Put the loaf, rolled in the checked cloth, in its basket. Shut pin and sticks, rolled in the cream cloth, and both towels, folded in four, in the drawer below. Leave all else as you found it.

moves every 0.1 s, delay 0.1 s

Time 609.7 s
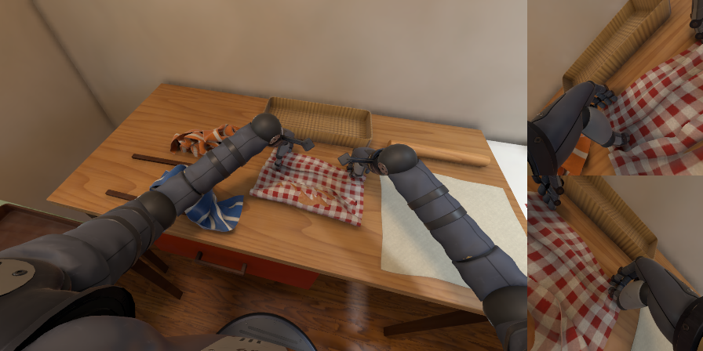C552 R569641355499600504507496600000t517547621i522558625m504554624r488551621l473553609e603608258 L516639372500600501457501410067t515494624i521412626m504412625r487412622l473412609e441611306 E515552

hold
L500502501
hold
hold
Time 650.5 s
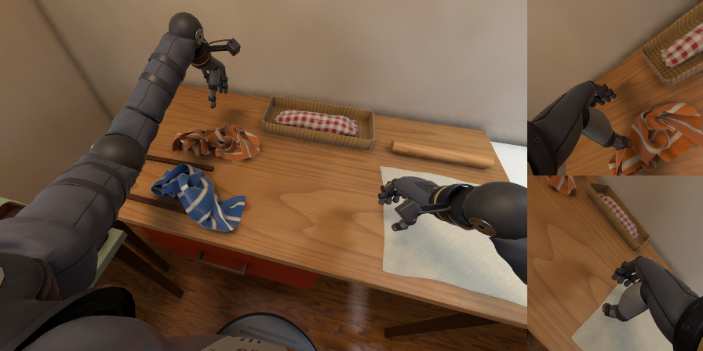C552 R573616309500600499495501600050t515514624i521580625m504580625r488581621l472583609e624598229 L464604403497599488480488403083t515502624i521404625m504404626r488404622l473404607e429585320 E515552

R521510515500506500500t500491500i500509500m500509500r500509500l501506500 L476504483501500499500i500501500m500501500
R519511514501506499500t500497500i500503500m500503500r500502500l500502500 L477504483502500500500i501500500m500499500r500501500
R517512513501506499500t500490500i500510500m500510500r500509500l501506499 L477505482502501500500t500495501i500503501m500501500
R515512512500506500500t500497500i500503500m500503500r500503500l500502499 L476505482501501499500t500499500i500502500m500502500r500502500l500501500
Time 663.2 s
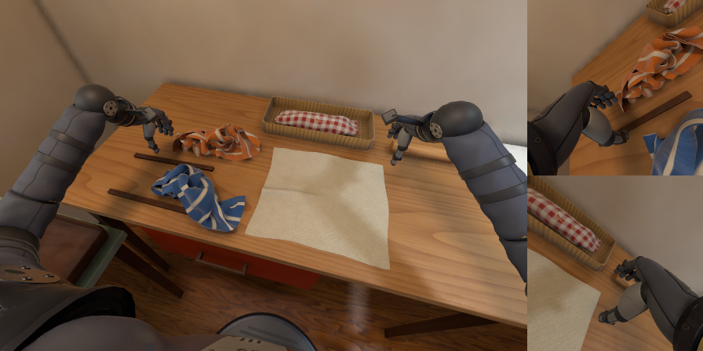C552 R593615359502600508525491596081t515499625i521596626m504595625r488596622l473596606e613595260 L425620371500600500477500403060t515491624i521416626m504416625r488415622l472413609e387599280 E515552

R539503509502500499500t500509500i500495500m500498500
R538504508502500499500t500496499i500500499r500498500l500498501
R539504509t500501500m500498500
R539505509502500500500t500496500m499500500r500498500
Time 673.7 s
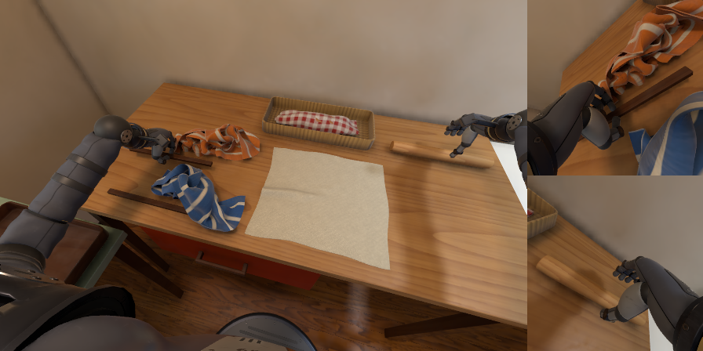C552 R644623372503599516525484596069t515505625i521589626m504589625r488590622l473591608e615586265 L425637370500600501478501402004t517467606i518441608m506455563r490457556l478458550e389605274 E515552

L502493501
L504486501
L508478501499501501500
L512475500
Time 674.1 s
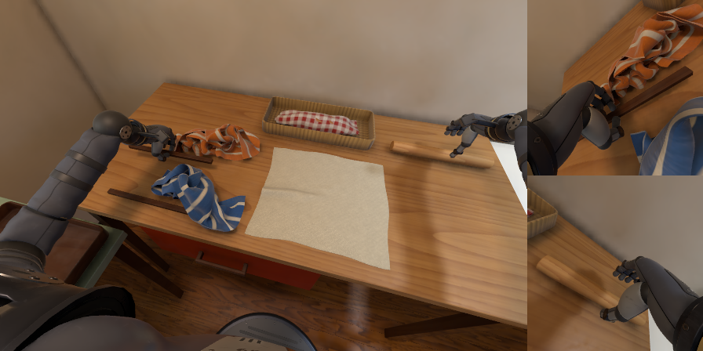C552 R644623372503599516525484596069t515505625i521589626m504589625r488590622l473591608e615586265 L426633370500600500478500402004t517467606i518441608m506455563r490457556l478458550e389605275 E515552

L516480499
L520488496
L525492493
L529493492500501500500
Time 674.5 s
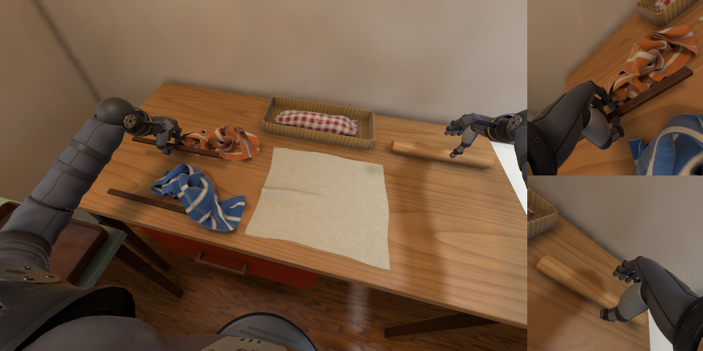C553 R644623372503599516525484596069t515505625i521589626m504589625r488590622l473591608e615586265 L433626369499600500477499403004t517467606i518441608m506455563r490457556l478458550e390603279 E515552

L533494492
L536494491
L538496490
L538496490500501499500
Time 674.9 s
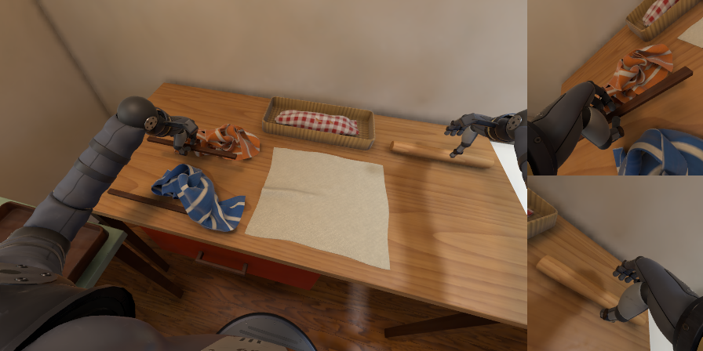C552 R644623372503599516525484596069t515505625i521589626m504589625r488590622l473591608e615586265 L448623366499600500476500403004t517467606i518441608m506455563r490457556l478458550e395606283 E515552

L538497490
L538498490
L537499491
L536499491
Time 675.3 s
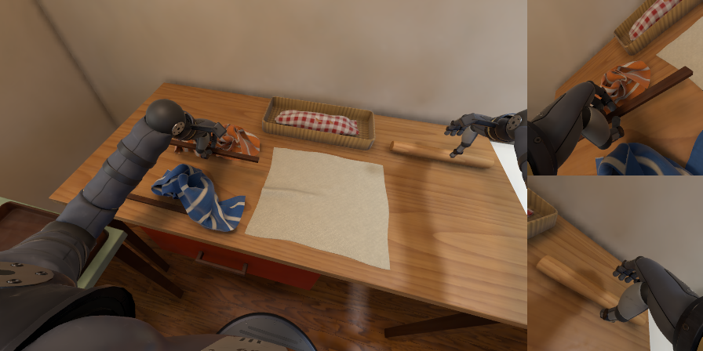C552 R644623372503599516525484596069t515505625i521589626m504589625r488590622l473591608e615586265 L464622361500600500476500403004t517467606i518441608m506455563r490457556l478458550e404610288 E515552

L535500490
L534501490
L534501490
L534501489
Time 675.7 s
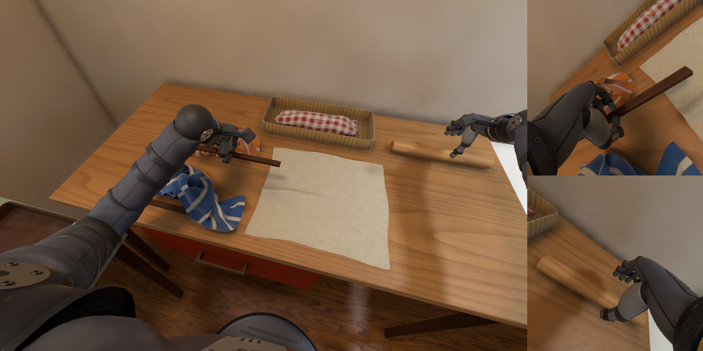C552 R644623372503599516525484596069t515505625i521589626m504589625r488590622l473591608e615586265 L478623357500600500476500403004t517467606i518441608m506455563r490457556l478458550e414613293 E515552

L534501488
L534502488
L534503487
L534503487
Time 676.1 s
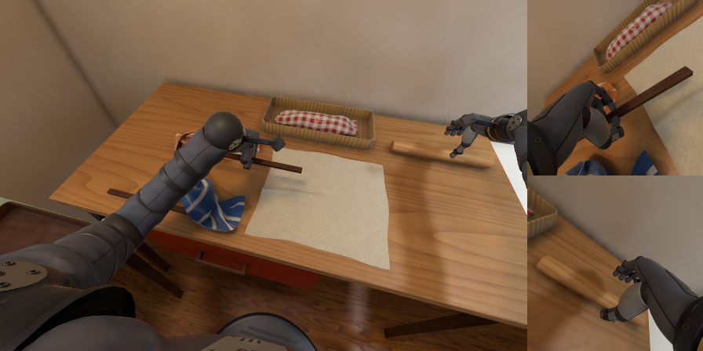C552 R644623372503599516525484596069t515505625i521589626m504589625r488590622l473591608e614586265 L493623353500600500476500403004t517467606i518441608m506455563r490457556l478458550e425616295 E515552

L533503487
L533503488
L532504487
L532504487
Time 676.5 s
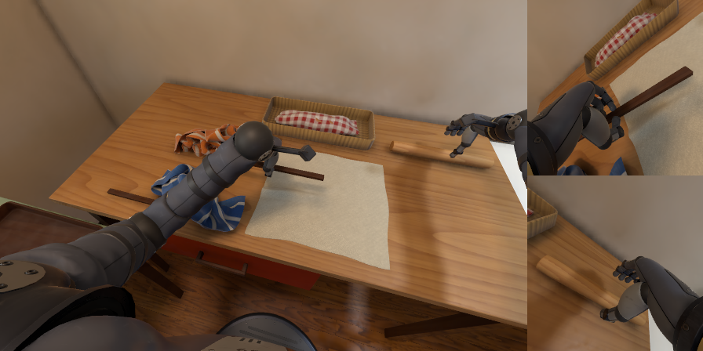C552 R644623372503599516525484596069t515505625i521589626m504589625r488590622l473591608e614586265 L507625347500600500476500403004t517467606i518441608m506455563r490457556l478458550e436618296 E515552

L532505487
L532505487e520497505
L531505487e513490513
L529505488e512487515
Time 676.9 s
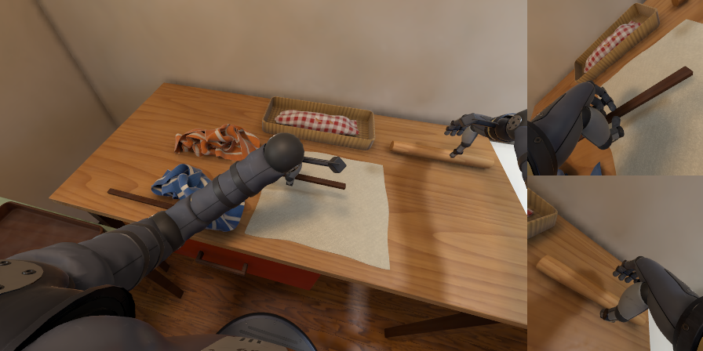C552 R644623372503599516525484596069t515505625i521589626m504589625r488590622l473591608e614586265 L521627342500600500476500403004t517467606i518441608m506455563r490457556l478458550e446618297 E515552

L529508488e517493508
L530510487e522499499
L531515486
L529519487
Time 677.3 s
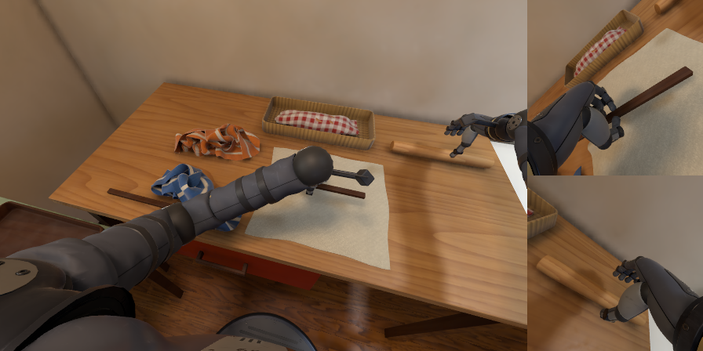C553 R644623372503599516525484596069t515505625i521589626m504589625r488590622l473591608e614586265 L534631336500600500476500403004t517467606i518441608m506455563r490457556l478458550e454615300 E515552

L520523491
L510524495
L504521498
L501516499
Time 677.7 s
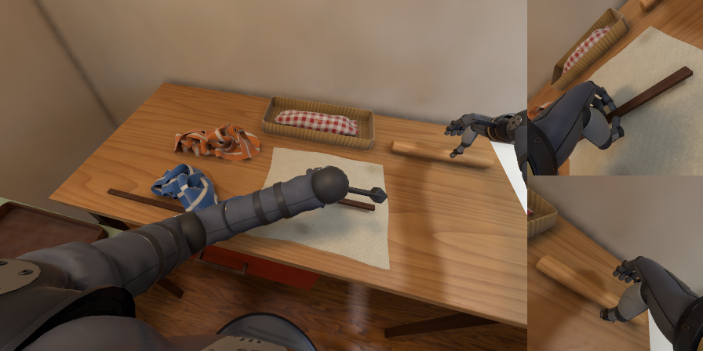C552 R644623372503599516525484596069t515505625i521589626m504589625r488590622l473591608e614586265 L541641333500600500476500403004t517467606i518441608m506455563r490457556l478458550e459618296 E515552

L500509500
hold
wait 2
Lt500497499i500504499
Lt500500499i500501500
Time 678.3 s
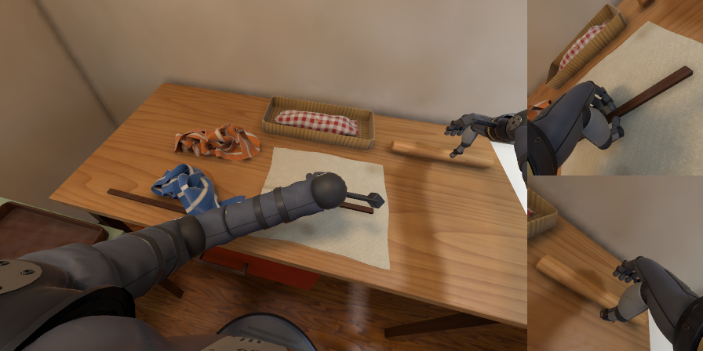C552 R644623372503599516525484596069t515505625i521589626m504589625r488590622l473591608e614586265 L541644333500600500476500403004t517467606i518441609m506455563r490457556l478458550e459619295 E515552

Lt500502500i500498500
Lt500503500i500497499
Lt500504500i500496499
Lt500502500i499496500m500500502r500501501l500501501
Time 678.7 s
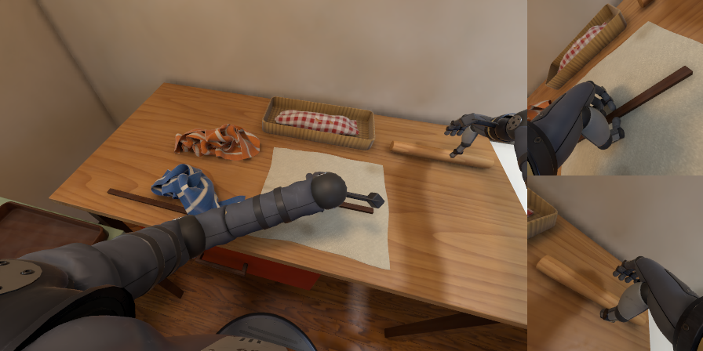C552 R644623372503599516525484596069t515505625i521589626m504589625r488590622l473591608e614586265 L541644333500600500476500403008t517470606i518438608m506455563r490457556l478458550e459619295 E515552

Lm500501506r500501502l500501503
Lt500499500i500499500r500502506
Li500500499m500500506r500501504l501501506
Lm500500506r500501507l501501504
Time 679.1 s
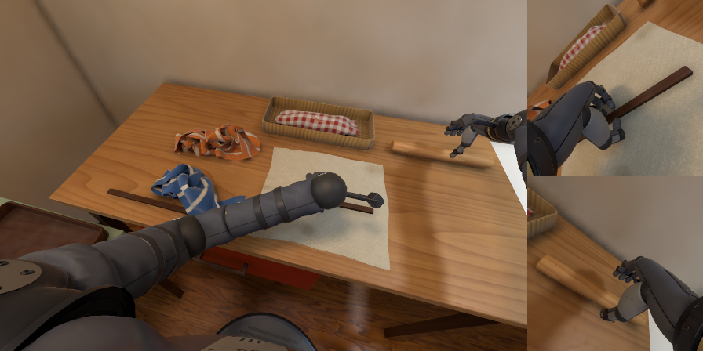C552 R644623372503599516525484596069t515505625i521589626m504589625r488590622l473591608e614586265 L541644333500600500476500403010t517471606i517435608m506456568r490459560l478459553e459619295 E515552

hold
Lr500501503l500500502
Lm500500501r500500502
L500496500t500502500i500499500l500500502
L500489500r500500501
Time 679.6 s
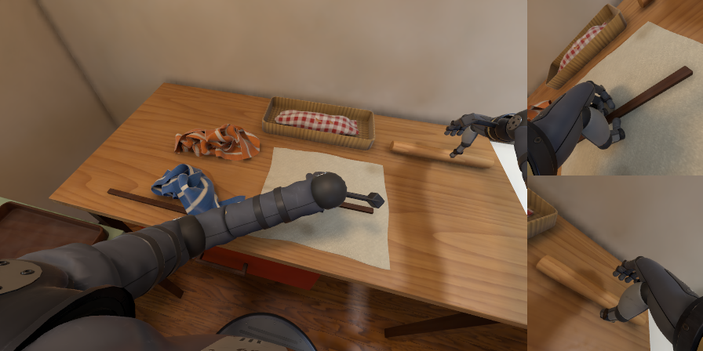C552 R644623372503599516525484596069t515505625i521589626m504589625r488590622l473591608e614586265 L541644333500600500476500403010t517470606i517435608m506456574r490460565l478460558e459619295 E515552

L498481500t500503500i500498500
L495477500500501500500
L487476501l501501501e493494510
L476477502e483495510
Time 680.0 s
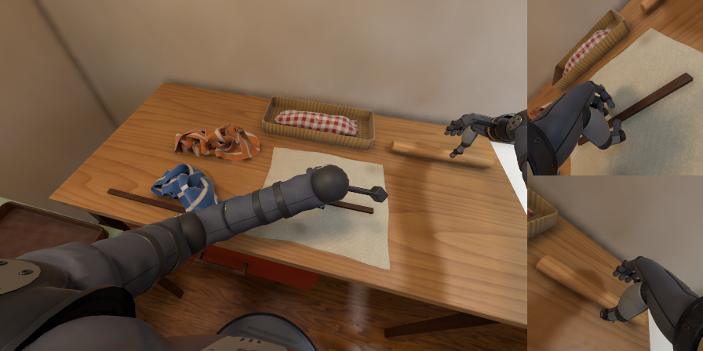C552 R644623372503599516525484596069t515505625i521589626m504589625r488590622l473591608e614586265 L541637333500600500475500403013t517473606i517433608m506456574r490460566l478460559e459618297 E515552

L465480503e473496509
L457483503e461492512
L453486503e456491510
L453489503e457494503
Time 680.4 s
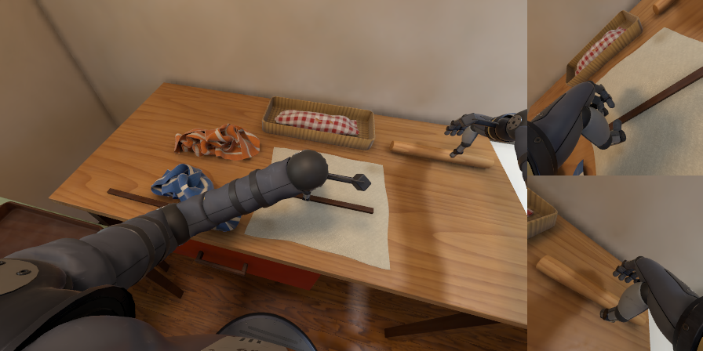C552 R644623372503599516525484596069t515505625i521589626m504589625r488590622l473591608e614586265 L527628334500600500475500403014t517474606i517433608m506456574r490460566l479461560e448615301 E515552

L455492502e460497497
L458494501e461497495
L460496501
L460497501
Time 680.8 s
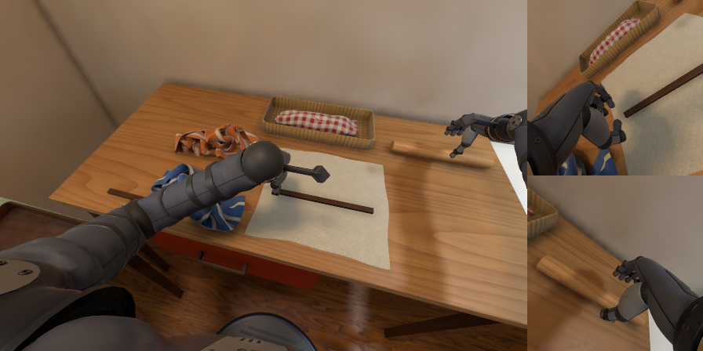C552 R644623372503599516525484596069t515505625i521589626m504589625r488590622l473591608e614586265 L508624335500600500475500403014t517474606i517433608m506456574r490460566l479461560e430613301 E515552

L459497501
L458497500
L458497500
L459497500500501500500
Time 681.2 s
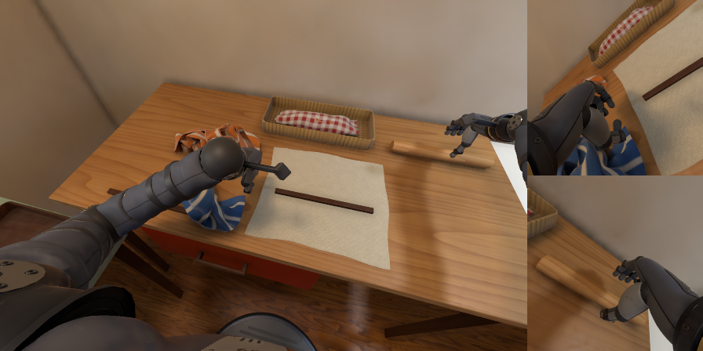C552 R644623372503599516525484596069t515505625i521589626m504589625r488590622l473591608e615586265 L491623335500600500475500403014t517474606i517433608m506456574r490460566l479461560e413610296 E515552

L458498500e455479480
L457499499e454474477
L457498499e455470475
L458498499
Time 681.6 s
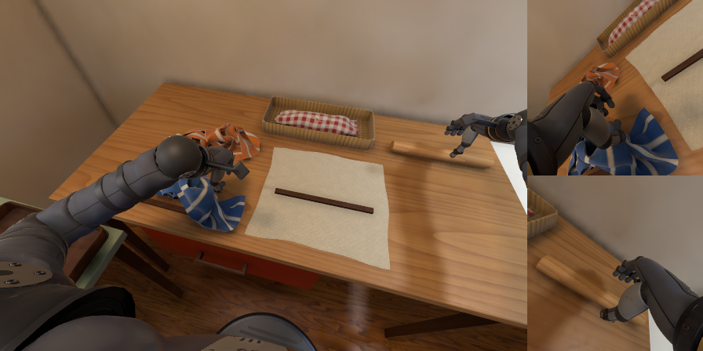C553 R644623372503599516525484596069t515505625i521589626m504589625r488590622l473591608e614586265 L473622335500600500474500404014t517474606i517433608m506456574r490460566l479461560e394602287 E515552

L458499499
L458499499
L463499499
L470499499
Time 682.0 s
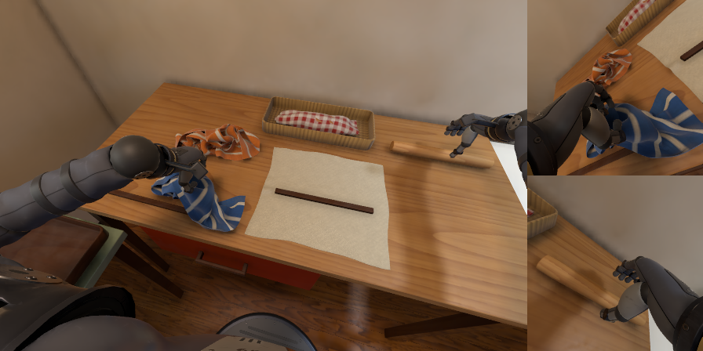C552 R644623372503599516525484596069t515505625i521589626m504589625r488590622l473591608e615586265 L455622335500600500474500404014t517474606i517433608m506456574r490460566l479461560e376585275 E515552

L478499499500501501500e483434494
L481499500e492413505
L474500500e502396505
L465500498e510408496
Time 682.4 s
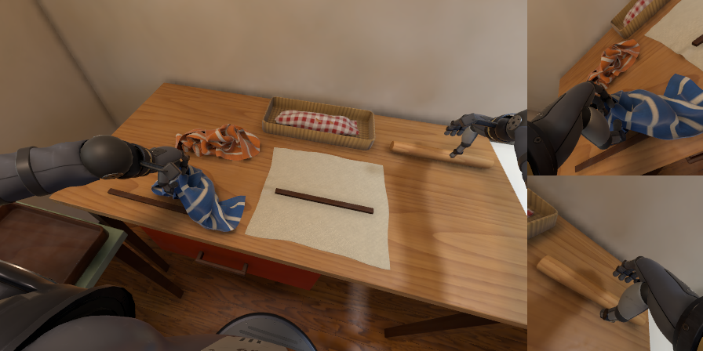C552 R644623372503599516525484596069t515505625i521589626m504589625r488590622l473591608e615586265 L444621334499600500473500404014t517474606i517433608m506456574r490460566l479461560e369555272 E515552

L460503497
L460508497500500499500
L462514497
L466517497
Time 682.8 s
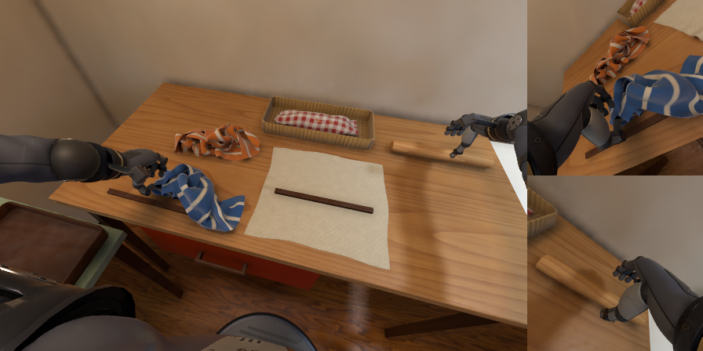C552 R644623372503599516525484596069t515505625i521589626m504589625r488590622l473591608e614586265 L428623334500600500473500404014t517474606i517433608m506456574r490460566l479461560e372527269 E515552

L474516497
L482512498
L490507499
hold
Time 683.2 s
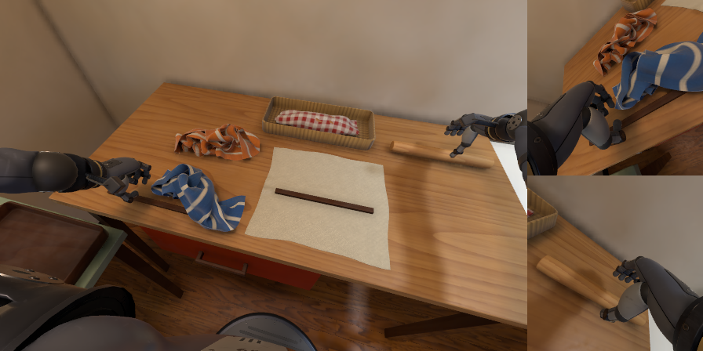C552 R644623372503599516525484596069t515505625i521589626m504589625r488590622l473591608e615586265 L417629332500600500473500404014t517474606i517433608m506456574r490460566l479461560e371526265 E515552

hold
hold
L501503499
L500506499
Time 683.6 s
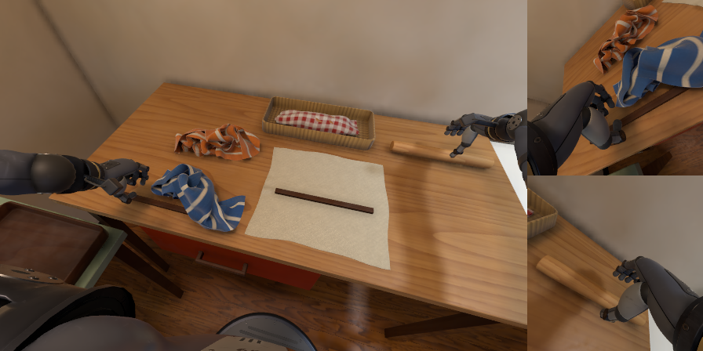C552 R644623372503599516525484596069t515505625i521589626m504589625r488590622l473591608e615586265 L416630332500600500473500404014t517474606i517433608m506456574r490460566l479461560e371526265 E515552

L500511500
L500514500
L501517499
L501518499
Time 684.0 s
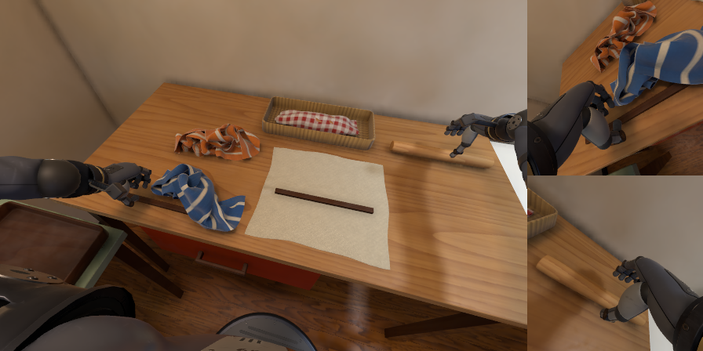C552 R644623372503599516525484596069t515505625i521589626m504589625r488590622l473591608e615586265 L416634332500600500473500404014t517474606i517433608m506456574r490460566l479461560e370531266 E515552

L501518499
L501517500
L501513500
L500508500
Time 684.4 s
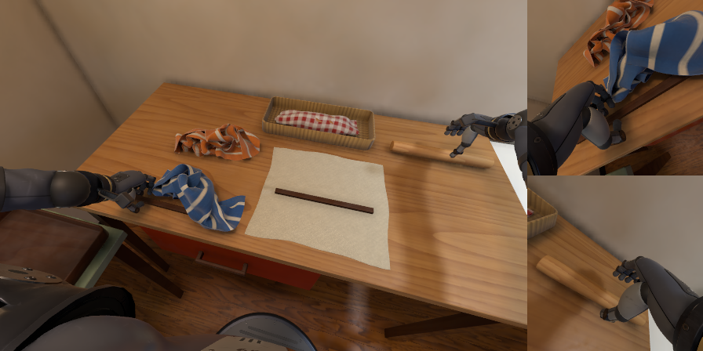C552 R644623372503599516525484596069t515505625i521589626m504589625r488590622l473591608e615586265 L417642332500600500473500404014t517474606i517433608m506456574r490460566l479461560e368539267 E515552

L500504500
hold
hold
hold
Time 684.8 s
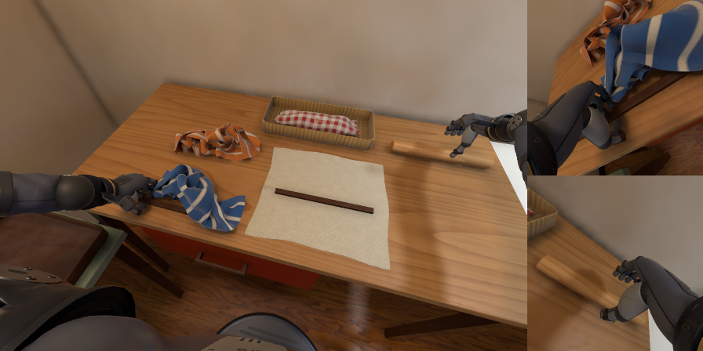C552 R644623372503599516525484596069t515505625i521589626m504589625r488590622l473591608e615586265 L417644332500600500473500404014t517474606i517433608m506456574r490460566l479461560e368541267 E515552

hold
hold
hold
L500501500
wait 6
Lt500495500i500505500
hold
Li500505500
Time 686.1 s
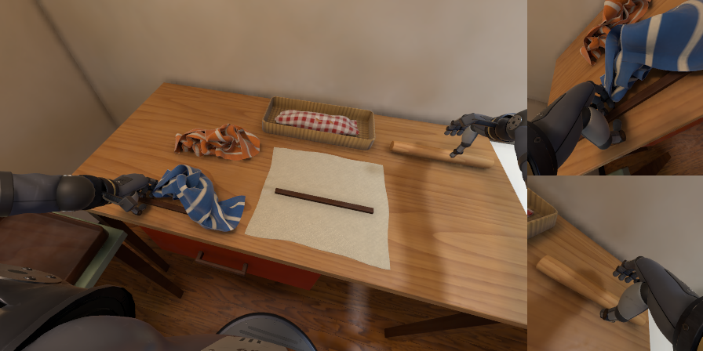C552 R644623372503599516525484596069t515505625i521589626m504589625r488590622l473591608e615586265 L417644332500600500473500404013t517473606i517434608m506456574r490460566l479461560e368541267 E515552

Lt500498500i501505500
Li501505500
Lt500498500i501505500
Lt500500499i500502499
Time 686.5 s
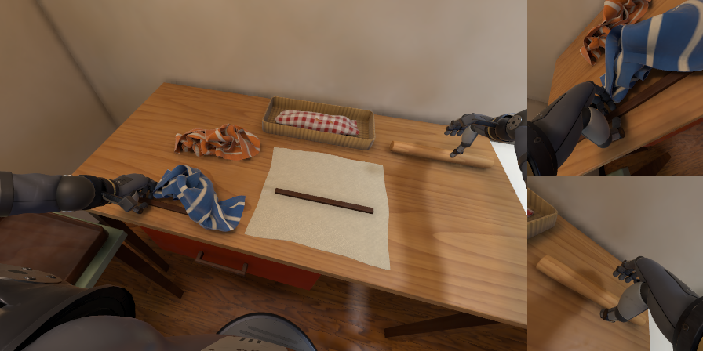C552 R644623372503599516525484596069t515505625i521589626m504589625r488590622l473591608e615586265 L417644332500600500473500404005t517469607i518440608m506456574r490460566l479461560e368541267 E515552

Lt500496498i500505497m500500498r500500498l500499498
Lt501493497i501507496m500500497r500500497l501500497
Lm500500497r500500497l501500497
Lm500500497r500500497l501500497
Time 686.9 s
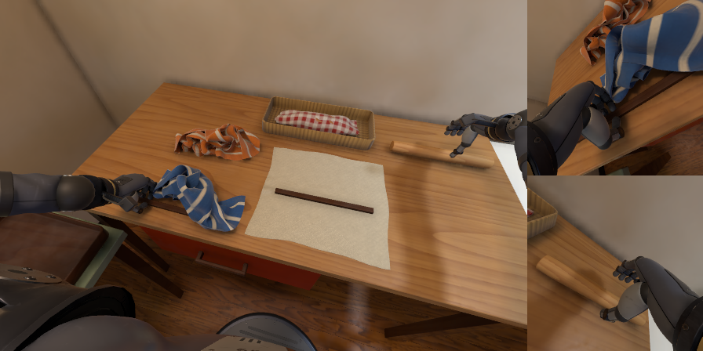C552 R644623372503599516525484596069t515505625i521589626m504589625r488590622l473591608e615586265 L417644332500600500473500404004t518468606i518441608m506456572r490460565l479461558e368541267 E515552

Lm500500497r500500497
Lm500500497r500500497l500500498
Li502508496m500500497r500500497l500500498
L500501500
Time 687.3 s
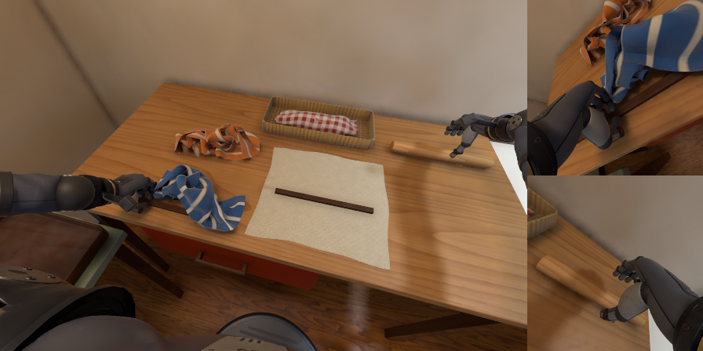C552 R644623372503599516525484596069t515505625i521589626m504589625r488590622l473591608e615586265 L417644332500600500473500404004t518468606i518441608m507456568r490460561l479461555e368541267 E515552

Lm500500497r500499497l500499498
hold
hold
L499499500t500494497m500499498r500499498l500499499
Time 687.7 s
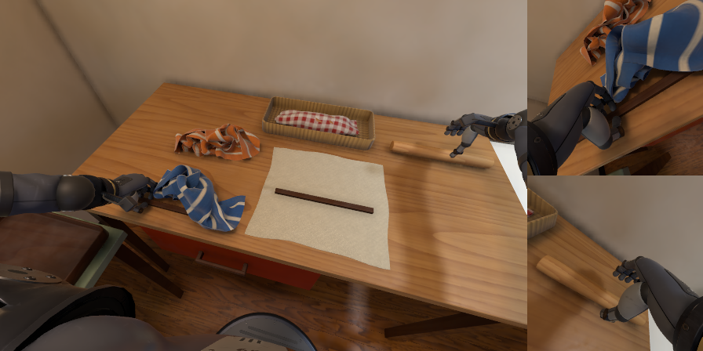C552 R644623372503599516525484596069t515505625i521589626m504589625r488590622l473591608e615586265 L416644332500600500473500404004t518467606i519441608m507456565r490459558l479460552e368541267 E515552

L497498500
L494497501
L491498502r499498499l500499499
L488499503
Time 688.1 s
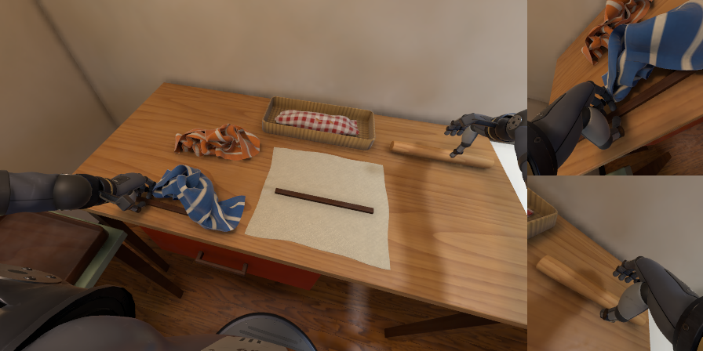C552 R644623372503599516525484596069t515505625i521589626m504589625r488590622l473591608e615586265 L415644332500600500473500404004t518467606i519441608m507455563r490458556l478459551e368540267 E515552

L487499503
L487499503
L488499503
L490498503
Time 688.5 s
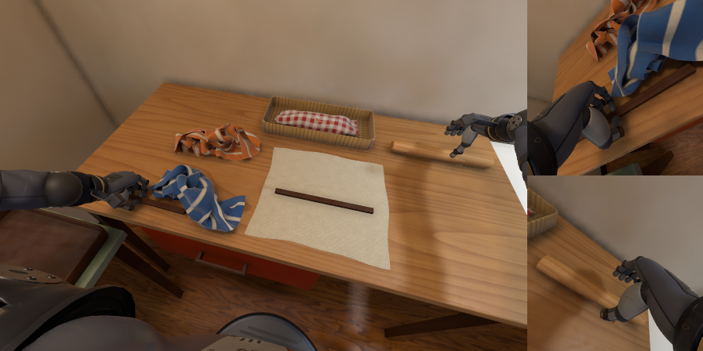C552 R644623372503599516525484596069t515505625i521589626m504589625r488590622l473591608e615586265 L410643334500600500473500404004t518467606i519441608m507455563r489457556l478458551e368538266 E515552

L492496502
L493493502
L494490501
L495488501
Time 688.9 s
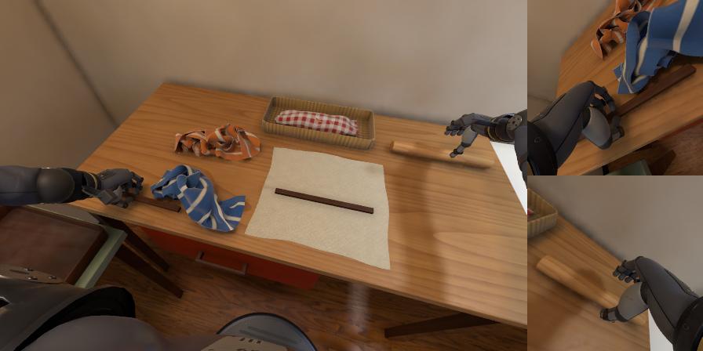C552 R644623372503599516525484596069t515505625i521589626m504589625r488590622l473591608e615586265 L406641335500600500473500404004t518467606i519441608m507455563r489457556l478458551e369535266 E515552

L496488501
L497490501
L498493500
hold
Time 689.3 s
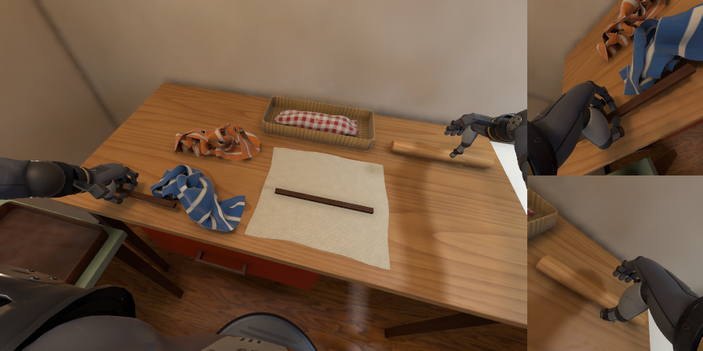C552 R644623372503599516525484596069t515505625i521589626m504589625r488590622l473591608e614586265 L404637335500600500473500404004t518467606i519441608m507455563r489457556l478458551e370530266 E515552

hold
hold
hold
Le498504497
Le496507493
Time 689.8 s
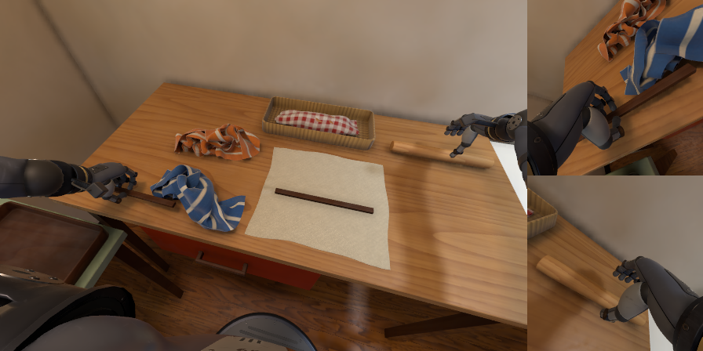C552 R644623372503599516525484596069t515505625i521589626m504589625r488590622l473591608e615586265 L404636335500600500473500404004t518467606i519441608m507455563r489457556l478458551e371529266 E515552

L500499500500499500500e496508492
Le496508492
Le496508492
Le496509492
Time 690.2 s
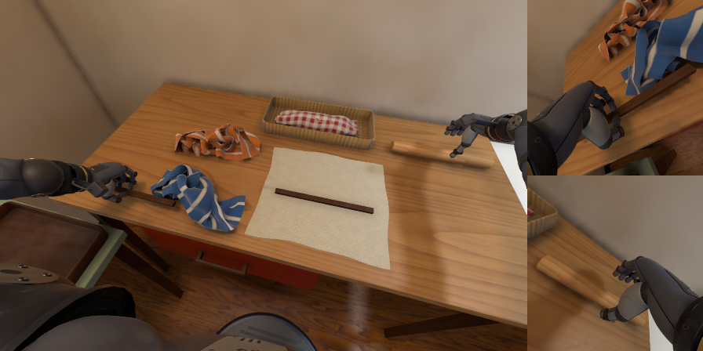C552 R644623372503599516525484596069t515505625i521589626m504589625r488590622l473591608e615586265 L404636335500600500474500404004t518467606i519441608m507455563r489457556l478458551e369532263 E515552

Le497509494
Le497509493
Le497510493
Le497509493
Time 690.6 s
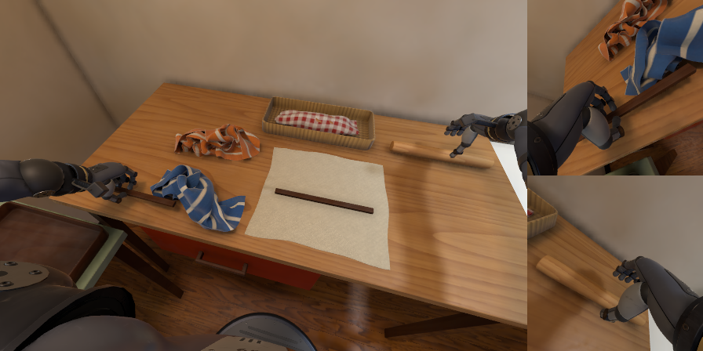C552 R644623372503599516525484596069t515505625i521589626m504589625r488590622l473591608e615586265 L404636335500600500474500404004t518467606i519441608m507455563r489457556l478458551e367536259 E515552

Le497510492
Le497510492
Le497511491
L501495501
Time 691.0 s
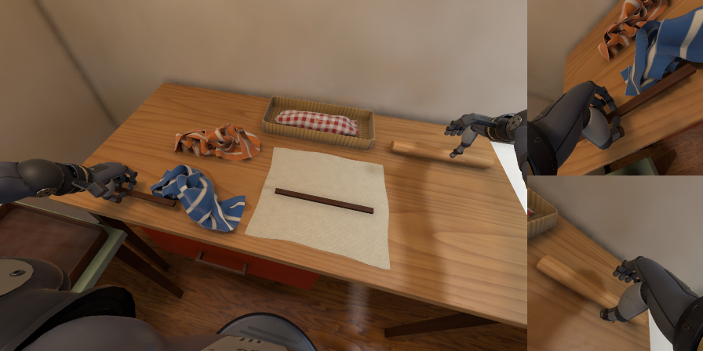C552 R644623372503599516525484596069t515505625i521589626m504589625r488590622l473591608e615586265 L404636335500600500473500404004t518467606i519441608m507455563r489457556l478458551e366540256 E515552

L502489503
L504480505
L507473507
L510476507
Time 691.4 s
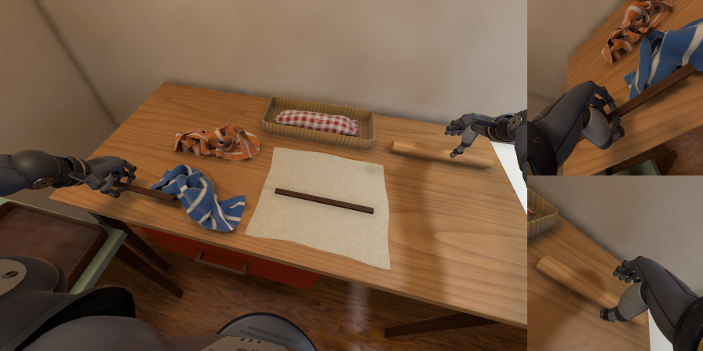C553 R644623372503599516525484596069t515505625i521589626m504589625r488590622l473591608e615586265 L406630337500600500474500404004t518467606i519441608m507455563r489457556l478458551e366540254 E515552

L512483507500499500500
L517489506
L521492506
L526494504
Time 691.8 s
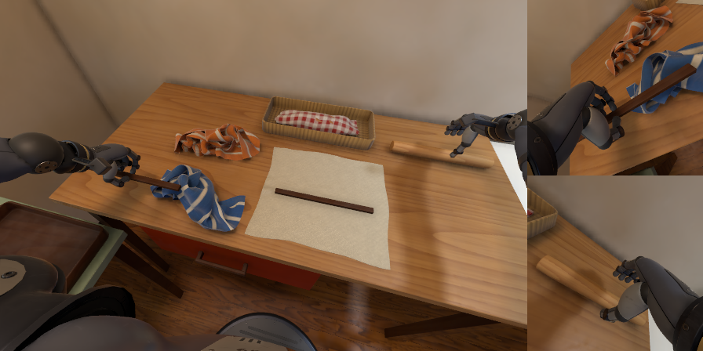C552 R644623372503599516525484596069t515505625i521589626m504589625r488590622l473591608e615586265 L412623339500600500474500403004t518467606i519441608m507455563r489457556l478458551e366540255 E515552

L529495503
L533496502
L536496501
L538496500
